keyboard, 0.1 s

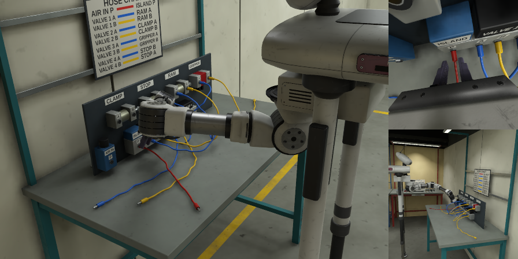R -224 691 1435, -42 87 27, 55 0 84, 26. Base. Camera 769, -2 41 91, 100 4 0

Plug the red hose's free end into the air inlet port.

> d3 r9 s17 q4
